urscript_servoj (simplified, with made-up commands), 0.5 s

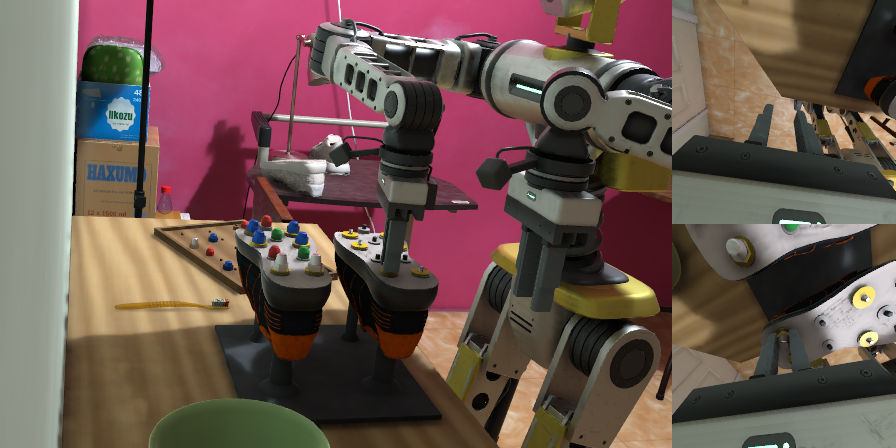R joints 93 -3 -96 88 -87 84 -71, 364 100 990, 0 0 -100, -31 -95 0, 16. L joints 45 83 -34 123 -88 102 30, 330 359 1047, 0 0 -100, -14 -99 0, 30. Torso joints 464. Base. Camera 892 1043 1350, -41 -87 -28, -91 39 12
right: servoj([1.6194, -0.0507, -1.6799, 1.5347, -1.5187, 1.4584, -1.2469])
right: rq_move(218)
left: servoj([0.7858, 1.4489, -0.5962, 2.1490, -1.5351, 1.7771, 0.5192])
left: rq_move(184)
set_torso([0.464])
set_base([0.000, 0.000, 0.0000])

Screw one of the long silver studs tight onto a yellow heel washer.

right: servoj([1.6341, -0.0544, -1.6993, 1.5383, -1.5055, 1.4404, -0.0902])
right: rq_move(255)
left: servoj([0.7819, 1.4511, -0.5987, 2.1508, -1.5379, 1.7707, 0.5188])
set_torso([0.465])
set_base([0.000, 0.000, -0.0002])
